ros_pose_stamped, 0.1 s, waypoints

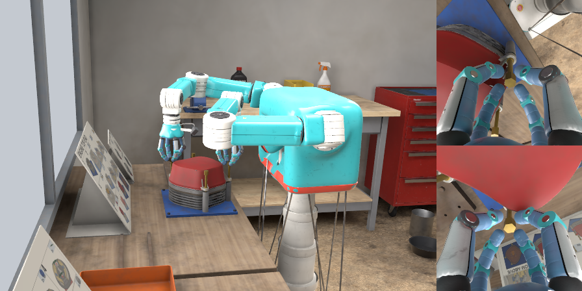R 468 -90 980, 0 1 -100, 96 28 0, 23, tips 0 -19 123, 18 0 123, 0 17 123, -18 0 124. L 270 -28 980, 1 -1 -100, -98 -18 -1, 22, tips 0 18 123, 18 0 124, 0 -18 123, -18 0 123. Base. Camera 600 1528 1469, -18 -95 -26, -98 17 3
right_pose: {position: {x: 0.4684, y: -0.0900, z: 0.9796}, orientation: {x: -0.602, y: -0.799, z: -0.004, w: 0.004}}
right_gripper: {position: 0.0231}
right_thumb: {thumb_x: 0.0000, thumb_y: -0.0191, thumb_z: 0.1234}
right_index: {index_x: 0.0177, index_y: 0.0000, index_z: 0.1227}
right_middle: {middle_x: 0.0000, middle_y: 0.0175, middle_z: 0.1231}
right_ring: {ring_x: -0.0181, ring_y: 0.0000, ring_z: 0.1235}
left_pose: {position: {x: 0.2701, y: -0.0283, z: 0.9797}, orientation: {x: -0.767, y: 0.642, z: -0.005, w: 0.000}}
left_gripper: {position: 0.0223}
left_thumb: {thumb_x: 0.0000, thumb_y: 0.0180, thumb_z: 0.1232}
left_index: {index_x: 0.0176, index_y: 0.0000, index_z: 0.1237}
left_middle: {middle_x: 0.0000, middle_y: -0.0176, middle_z: 0.1234}
left_ring: {ring_x: -0.0178, ring_y: 0.0000, ring_z: 0.1228}
base: {forward: 0.0000, left: 0.0000, turn_left: 0.000}

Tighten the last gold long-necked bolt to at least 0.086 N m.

right_pose: {position: {x: 0.4685, y: -0.0895, z: 0.9795}, orientation: {x: -0.398, y: -0.917, z: -0.002, w: 0.001}}
right_gripper: {position: 0.0225}
right_thumb: {thumb_x: 0.0000, thumb_y: -0.0184, thumb_z: 0.1236}
right_middle: {middle_x: 0.0000, middle_y: 0.0176, middle_z: 0.1231}
right_ring: {ring_x: -0.0182, ring_y: 0.0000, ring_z: 0.1235}
left_pose: {position: {x: 0.2696, y: -0.0280, z: 0.9794}, orientation: {x: -0.895, y: 0.445, z: -0.004, w: 0.001}}
left_gripper: {position: 0.0224}
left_thumb: {thumb_x: 0.0000, thumb_y: 0.0188, thumb_z: 0.1231}
left_index: {index_x: 0.0183, index_y: 0.0000, index_z: 0.1239}
left_middle: {middle_x: 0.0000, middle_y: -0.0178, middle_z: 0.1234}
left_ring: {ring_x: -0.0170, ring_y: 0.0000, ring_z: 0.1228}
